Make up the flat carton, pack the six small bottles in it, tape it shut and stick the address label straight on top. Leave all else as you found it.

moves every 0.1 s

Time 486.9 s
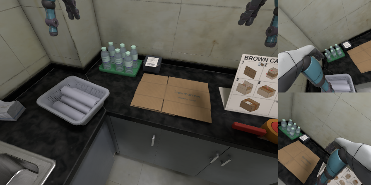C546 R580537351500600501509499600119t521486652i530630654m506630655e655547270 L439539371500600500491500400119t521514652i530370654m506370654e365565309 E506546

R500477500e499473494 L500476499501500500500e500476494
R500477500e499473493 L500478500e500476493
R500480500e499475492 L500480500e500477492
R500479500e499474491 L500480500e501476492
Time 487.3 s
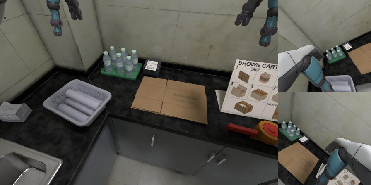C546 R581539356500600501510499600119t521486652i530630654m506630655e655549272 L439541376500600501491501400119t521514652i530370654m506370654e366567311 E506546

R500482500e499474490 L500481501500500500500e501477491
R500486501500500500500e499476489 L500486501499500500500e500479489
R500492501499500500500e499481490 L500492501e500485489
R500498502e499489494 L500498501e501493493
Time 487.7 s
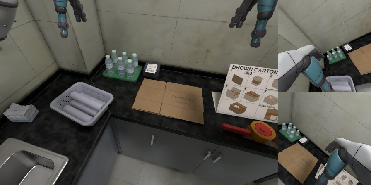C546 R582544363500600500510500600119t521486652i530630654m506630655e655550275 L440545383500600500491500400119t521514652i530370654m506370654e367570314 E506546

R500502502 L500503502499500500500
hold
R500498500500500500500 L500498501
R500497499
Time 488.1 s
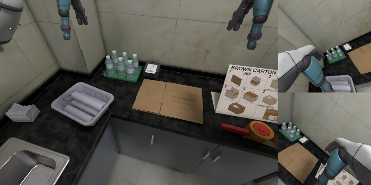C546 R582546364500600499509501600119t521486652i530630654m506630655e655551275 L440548384500600499491499400119t521514652i530370654m506370654e367571314 E506546

hold
hold
R499499500500500501500
R496503501499501503500
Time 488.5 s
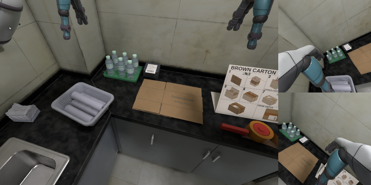C546 R582546364500600499509501600119t521486652i530630654m506630655e655551276 L440547384500600499491499400119t521514652i530370654m506370654e367571314 E506546

R490508502498501508500e501502498
R484513503497502512500e501503497
R478517504495504517500e502505496
R472521503493506522500e502507495
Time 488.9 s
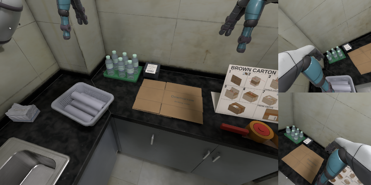C546 R575551365485599495512507599119t521486652i530630654m506630655e655552275 L440547384500600499491499400119t521514652i530370654m506370654e367571314 E506546

R467524503491508527500e503509493
R464524503488510531500e503510492
R462522503485513535500e503511491
R462520502481516538500e503512490
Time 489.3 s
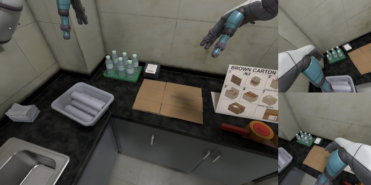C546 R562559366452587486517525595119t521486652i530630654m506630655e656556273 L440547384500600499491499400119t521514652i530370654m506370654e367571314 E506546

R464517504478519540500e504513489
R469514507474521541500e504513488
R475511511471524541500e504512487
R483508515468526541500e504511486
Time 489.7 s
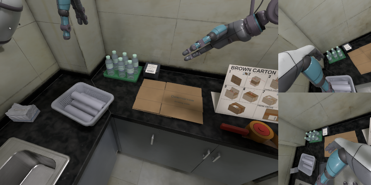C546 R545564368408537485515568571119t521486652i530630654m506630654e657561269 L440547384500600499491499400119t521514652i530370654m506370654e367571314 E506546

R491510519466527540500e504512486
R499512523465527539500e504512487
R506514525465527536500e504511487
R513518527465526534500e504509488
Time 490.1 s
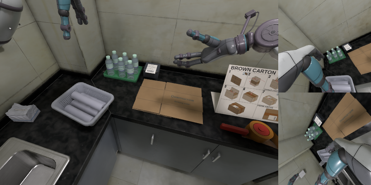C546 R543566378402485516490595529119t521486652i530630654m506630654e659565264 L440548384500600499491499400119t521514652i530370654m506370654e367571314 E506546

R518520526467525531500e503508489
R521522525469523528500e502507490
R522522521473520524500e502506491
R520523518477517521500e502505492
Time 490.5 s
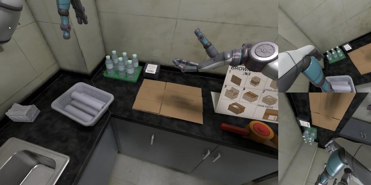C546 R551573390424466556457590496119t521486652i530630654m506630654e659568260 L440547384500600499491499400119t521514652i530370654m506370654e367571314 E506546

R517522514481514517500
R514515510486510512500
R510510506491507507500
hold
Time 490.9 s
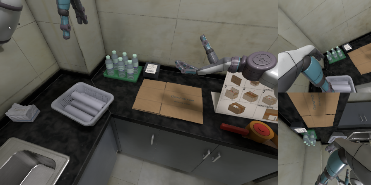C546 R558580395441467573440579486119t521486652i530630654m506630654e660569258 L440547384500600499491499400119t521514652i530370654m506370654e367571314 E506546

R501502501499501501500
R500500500
hold
hold
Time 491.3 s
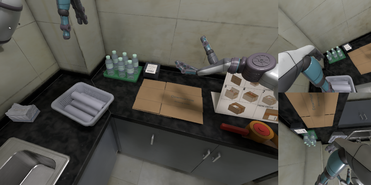C546 R558581395442467574439578486119t521486652i530630654m506630654e660570258 L440547384500600499491499400119t521514652i530370654m506370654e367571314 E506546

hold
R499499501500501501500
R497496502500502502500
R495493505499503504500
R493488507498504507500
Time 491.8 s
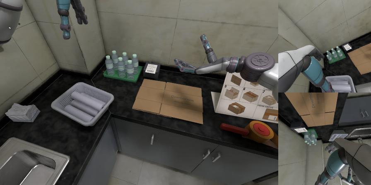C546 R557579397445466576435575487119t521486652i530630654m506630654e660570259 L440547384500600499491499400119t521514652i530370654m506370654e367571314 E506546

R491485509497506509500
R489482511496507511500
R488479512496509514500e496497512
R487478512495510516500e495497513
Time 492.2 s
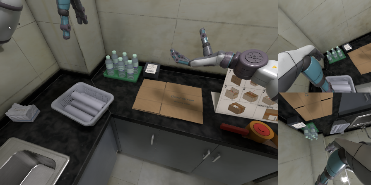C546 R553571402460462583423563491119t521486652i530630654m506630654e658570263 L440547384500600499491499400119t521514652i530370654m506370654e367571314 E506546

R486476513494511518500
R486474513492511520500
R487476512491511522500
R490477511490512524500
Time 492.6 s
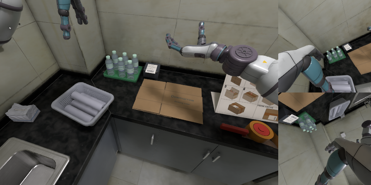C546 R549561408484464592408538499119t521486652i530630654m506630654e655569269 L440547384500600499491499400119t521514652i530370654m506370654e367571314 E506546

R494482511488513527500e491499517
R500487512485514529500
R507494513483516532500
R515507514479517534500e493498514
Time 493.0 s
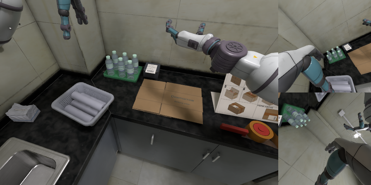C546 R551558413515485598401499515119t521486652i530630654m506630654e652568276 L440547384500600499491499400119t521514652i530370654m506370654e367571314 E506546

R525520514476520537500e495496511
R535530513474522539500e497494508
R541542510472525541500e498497505
R545551504471527541500e499497503
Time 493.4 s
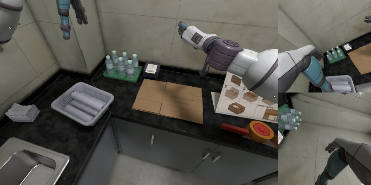C546 R567574417539536585423462551119t521486652i530630654m506630654e650567279 L440547384500600499491499400119t521514652i530370654m506370654e367571314 E506546

R544554497472529539500e500497501
R541554490474529536500e500498500
R536551485476529533500e500498500
R531547481478529529500e500498500
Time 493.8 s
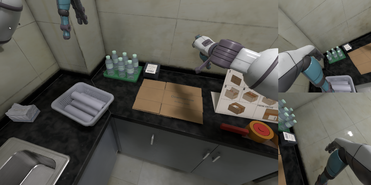C546 R582597411537579548472460587119t521486652i530630654m506630654e651566279 L440547384500600499491499400119t521514652i530370654m506370654e367571314 E506546

R526542478479528525500e500498501
R522537476481527522500e500498501
R517532476483525518500e500499501
R513525477486522515500e500498501
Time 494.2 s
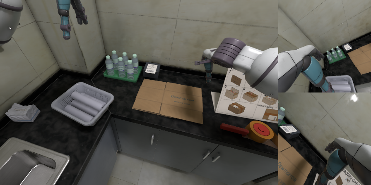C546 R590611400523596516515481597119t521486652i530630654m506630654e651566279 L440547384500600499491499400119t521514652i530370654m506370654e367571314 E506546

R510520479487518511500e500498501
R509517482489515509500e500499501
R506511486492512506500e499499501
R504508490494509504500e499500501
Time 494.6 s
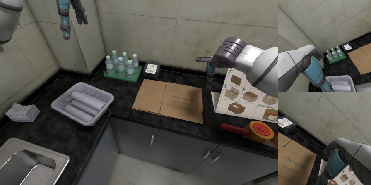C546 R592618393513599499536496593119t521486652i530630654m506630654e651565279 L440547384500600499491499400119t521514652i530370654m506370654e367571314 E506546

R501504494496505502500e499500502
hold
hold
R500499501
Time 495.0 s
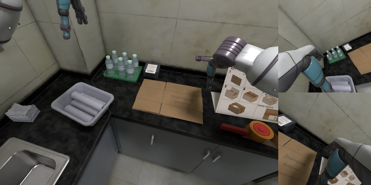C546 R593618391512599496539499592119t521486652i530630654m506630654e651565279 L440547384500600499491499400119t521514652i530370654m506370654e367571314 E506546

hold
hold
R502504499t500503501i500497501m500496500 L503505502t500497501i500503501m500504500e497498498
R505511499t500507501i500493501m500493500 L506512504t500493501i500507501m500507500e492495494
R510524497t500510501i500490501m500490500 L512524508501501501500t500490501i500510501m500510500e487491490
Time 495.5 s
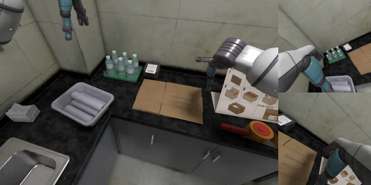C546 R593620391512599496538499592117t522489653i530626655m506627654e651566279 L441549385500600499491499400117t522511653i530374655m506373654e366570313 E506546

R515535496t500511500i500490500m500489500 L518536513501501501500t500489500i500510500m500511500e490496492
R518544495t500510500i500490500m500489500 L522546516t500490500i500510500m500511500e499509496
R520548495t500510500i500490500m500489500 L524550518500501500500t500490500i500510500m500511500
R521548496501500500500t500511500i500489500m500489500 L524549518501501500500t500489500i500511500m500511500
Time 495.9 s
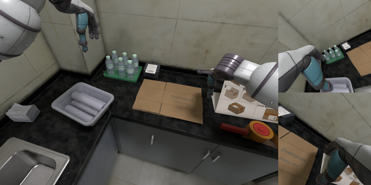C546 R600636390512599496539499592090t522503653i530613655m506613654e653570274 L449566390498600499490499401090t522497653i530388655m506387654e365572312 E506546

R520548495t500511500i500489500m500489500 L524550518501501501500t500488500i500510500m500511500
R516539495t500511500i500489500m500489500e503509490 L523550517t500488500i500511500m500511500
R511527496t500511500i500489500m500489500 L524549517501501501500t500489500i500511500m500511500
R507515498t500510500i500495500m500495500 L523550517501501501500t500501500i500500499m500501500
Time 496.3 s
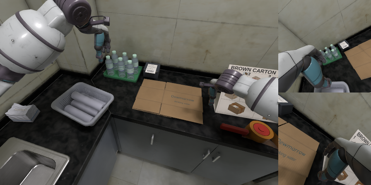C546 R606651388512599496538499592066t522514653i530600655m506601654e653574270 L457583396497600500489499401065t522485653i530399655m506399654e371582313 E506546

Rt500502500i500495500m500495500 L524550517501501501500t500492499i500505499m500503499
Rt500502500i500497500m500496500 L523550517501501501500t500501500i500502500m500502500
Rt500498500i500499500m500499500 L524550518t500497500i500505500m500505500
Rt500508499i500494499m500498499 L524550517501501501500t500499500i500501500m500500501
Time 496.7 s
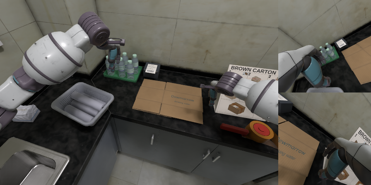C546 R607653387512599497539498592054t522520653i530594655m506594654e654575270 L467605404495600500487500401056t521481653i530405654m506404654e379591315 E506546

Rt500501500i500499500m500499500 L524550518t501485498i500509499m500503499
Rt500502500i500498500 L523550517501501501500t500499500i500501500m500502500
Ri500502500 L523550518502501501500t500500501m500501500
L523550517t499505501i500497501m500501501
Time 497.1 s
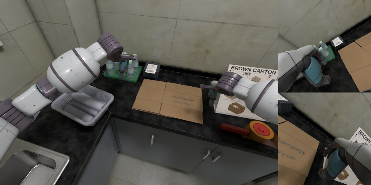C546 R607653387512599497539498592050t522523653i530592655m506593654e654575270 L476625411494600501486500401049t522476653i530408654m506406654e388599316 E506546

L524550518502501501500
L524549517
L524548517501501501500
L520541514
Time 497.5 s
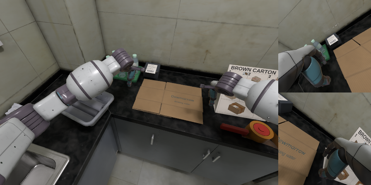C546 R607653387512599497539498592050t522523653i530593654m506593654e654575270 L485642417492600502485500401050t521477653i530407655m506407655e399607317 E506546

L514531511
L507517506e508503501
L503507502
hold
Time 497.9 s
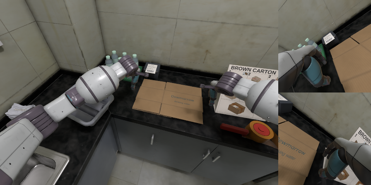C546 R607653388512599497538498592050t522523653i530593654m506593654e653575270 L490653421492600502484501401050t521477653i530407655m506407655e403609318 E506546

hold
R500501500
hold
Le493488506
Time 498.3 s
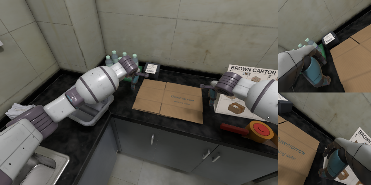C546 R607653388512599497538498592050t522523653i530593654m506593654e653575270 L490653421492600502484501401050t521477653i530407655m506407655e403609318 E506546

Le488477511
L500499501e486470514
Le488470513
L500500500e489470513
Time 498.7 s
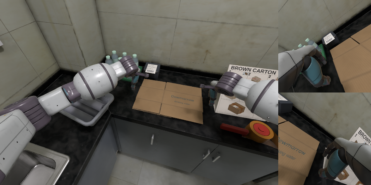C546 R607653387512599497538498592050t522523653i530593654m506593654e654575270 L490653421492600503484501401050t521477653i530407655m506407655e399599322 E506546

Le490469512
Le492469512
Le494469511
Le496478508
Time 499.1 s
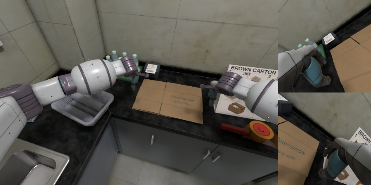C546 R607653388512599497538498592050t522523653i530593654m506593654e654575270 L490653421492600503484501401050t521477653i530407655m506407655e395587327 E506546

hold
hold
hold
hold
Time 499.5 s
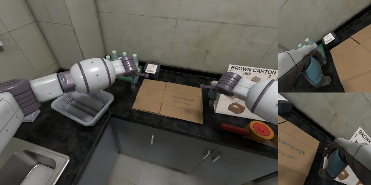C546 R607653387512599497538498592050t522523653i530593654m506593654e654575270 L490653421492600503484501401050t521477653i530407655m506407655e395585328 E506546

hold
R500514500 L500514500
R499527500 L500527500
R499538499 L499539499e505515496
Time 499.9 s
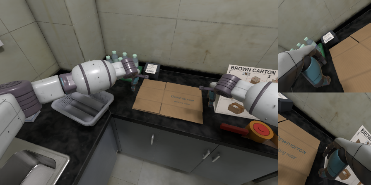C546 R607659388512599497538499592050t522523653i530593654m506593654e653577270 L490658421492600502484501401050t521477653i530407655m506407655e396587328 E506546

R499535500 L499536500
R499528500 L499527500
R500520499 L500519499
R500511500 L500511500
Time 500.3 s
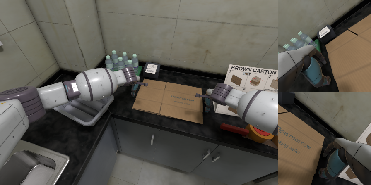C546 R607670387512599497538499592050t522523653i530593654m506593654e650582270 L489669421492600502484501401050t521477653i530407655m506407655e398592326 E506546

R500509499 L500509500
Re500499501
hold
hold
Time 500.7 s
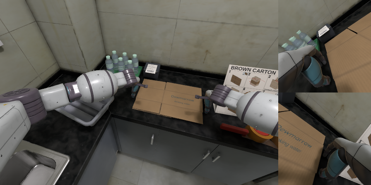C546 R607672387512599497538498592050t521523653i530593654m506593654e650582271 L490672421492600502484501401050t521477653i530407655m506407655e399593326 E506546

L500501500
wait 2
L500502500
L500503501
L500505500
L500506500
Lt501500500
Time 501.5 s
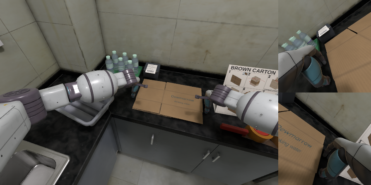C546 R607672387512599497539499592050t522523653i530593654m506593654e650582271 L490672421492600502484501401050t521477653i530407655m506407655e399593326 E506546

Rt499500501
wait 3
R498502501t500499500 L503504500
R496501502 L506502499
R493501503t500498500 L507500498t502500501i501499500
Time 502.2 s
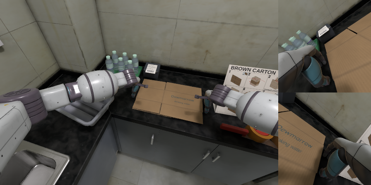C546 R606672387512599497539499592049t520524654i530593654m506593654e650582272 L490672421492600502485501401050t520477653i529407655m506407655e399593326 E506546

R491500504 L506499498
R489500503t502498500 L504499499
R489500503
R490500503 Li500501500
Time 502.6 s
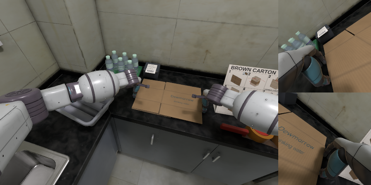C546 R603671388512599497539498592051t520522654i529593654m506593654e648583273 L492671420492600502484501401050t521477654i530406655m506407655e400593326 E506546

R490500503t503500499
Li500501500
R494500501t504500500 Lt503501500
Rt505500500i502500500
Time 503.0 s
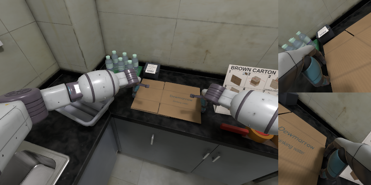C546 R601672389512599497539498592050t519522653i529593654m506593654e647584274 L491671420491600503485501401050t520477654i529406655m506407655e399593326 E506546

hold
Rt506500501 Lt504501500
R495498501i502499501 Lt505501500
R493496502t506499501
R491490503t506499500 Lt505500500
R489484503t507499500i501499500 Lt506500500i502502500
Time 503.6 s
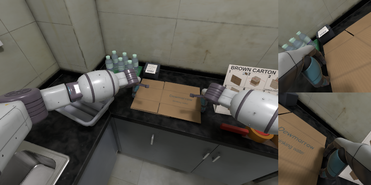C546 R601671389513599497539498592050t520523653i530594655m506593654e647584274 L491671421491600503485501401051t519477653i529406655m506407655e399593326 E506546

R488478503500499502500
R487474503e502489504 Lt507500500
R487470503501499504500t508500500i502499499e503487503 L507501497499501497500
R487465504502499505500 L510501497498501495500t508501500i502502499
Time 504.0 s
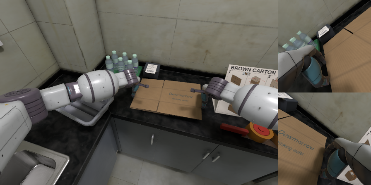C546 R599661390511599497539498592051t519522653i529593655m506593654e649580275 L490671421491600503485502401050t519477653i529406655m506407655e399593326 E506546

R486462503502499507500t509500501 L515501495497502492500i503502499
R486457504502499508500t509500501 L522500493495502489500t509500500e501502500
R486459503501500507500t509500501 L526498492493502486500i503503500e500503499
R484465504501500505500 L529497491492502483500t508501501e500504499
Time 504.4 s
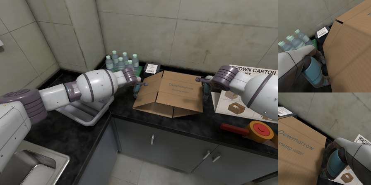C546 R596644391503600500539499592050t520523653i530593654m506593654e652575273 L495671419503600497485498401050t521477653i529406654m506407655e399594326 E506546

R481474505 L529496491491503481500t508501501i503504500
R479483505500499502500t510500500 L527495491490503480500
R479491505t511500500 L525495492489504480500i504504500
R482496505e493499513 L522496494490504481500
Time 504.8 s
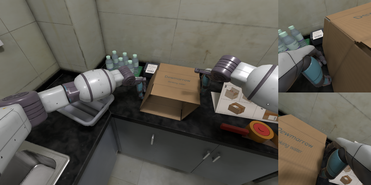C546 R589635392500600500538500592050t526523653i531592654m506593654e651573276 L505670415527595484480489403050t526478653i531408654m506407655e399596324 E506546

R484492506t504500500i499500500 L513496497491504481500t501500500i501501500
R483494505t501500500 L511497496491504481500t499500500
R481497504t500500501i499501500 L508499496490503481500t495500500i500500501
R481499505t498500500 L508498497491503482500t495500500i499499501
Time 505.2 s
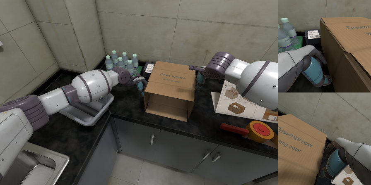C546 R583633394500600501538500592050t527522653i530593654m506593654e648573280 L510668413545585472473484405050t527478653i532409654m506407655e399600322 E506546

R478504506t498501500 L506500498492504482500t495500500
R475509508t498501500 L503501498492504482500i499500500
R470514509t499501500e482509520 L500501499493503485500
R469517509 L495500500495502489500i500500499
